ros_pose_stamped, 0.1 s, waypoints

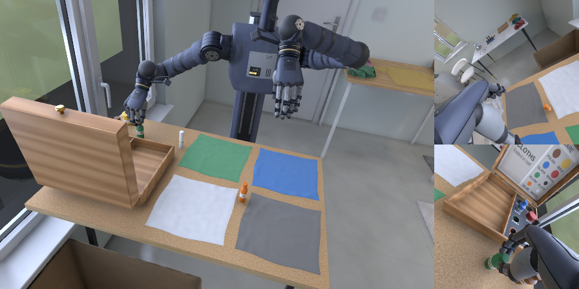R 356 -497 901, 0 0 -100, 95 -30 0, 13, tips 15 30 125, 24 58 126, 7 59 126, -10 41 66, -21 39 59. L 611 -8 1175, 0 0 -100, -100 0 0, 96, tips 15 12 123, 21 -106 124, 4 -106 125, -13 -107 122, -28 -104 102. Base. Camera 1401 -193 1569, -81 2 -58, -4 99 9
right_pose: {position: {x: 0.3561, y: -0.4973, z: 0.9008}, orientation: {x: 0.805, y: 0.593, z: 0.000, w: 0.002}}
right_gripper: {position: 0.0133}
right_thumb: {thumb_x: 0.0153, thumb_y: 0.0300, thumb_z: 0.1250}
right_index: {index_x: 0.0239, index_y: 0.0579, index_z: 0.1257}
right_middle: {middle_x: 0.0068, middle_y: 0.0587, middle_z: 0.1264}
right_ring: {ring_x: -0.0099, ring_y: 0.0407, ring_z: 0.0663}
right_little: {little_x: -0.0214, little_y: 0.0387, little_z: 0.0593}
left_pose: {position: {x: 0.6105, y: -0.0081, z: 1.1750}, orientation: {x: 0.707, y: -0.707, z: 0.000, w: 0.000}}
left_gripper: {position: 0.0960}
left_thumb: {thumb_x: 0.0150, thumb_y: 0.0120, thumb_z: 0.1231}
left_index: {index_x: 0.0211, index_y: -0.1056, index_z: 0.1242}
left_middle: {middle_x: 0.0040, middle_y: -0.1062, middle_z: 0.1253}
left_ring: {ring_x: -0.0125, ring_y: -0.1069, ring_z: 0.1215}
left_little: {little_x: -0.0281, little_y: -0.1044, little_z: 0.1022}
base: {forward: 0.0000, left: 0.0000, turn_left: 0.000}

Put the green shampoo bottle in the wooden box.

right_pose: {position: {x: 0.3561, y: -0.4973, z: 0.9004}, orientation: {x: 0.806, y: 0.593, z: 0.000, w: 0.001}}
right_gripper: {position: 0.0000}
right_thumb: {thumb_x: 0.0151, thumb_y: 0.0342, thumb_z: 0.1237}
right_index: {index_x: 0.0239, index_y: 0.0519, index_z: 0.1252}
right_middle: {middle_x: 0.0062, middle_y: 0.0574, middle_z: 0.1247}
right_ring: {ring_x: -0.0099, ring_y: 0.0408, ring_z: 0.0665}
right_little: {little_x: -0.0212, little_y: 0.0386, little_z: 0.0592}
left_pose: {position: {x: 0.6106, y: -0.0082, z: 1.1749}, orientation: {x: 0.707, y: -0.707, z: 0.000, w: 0.000}}
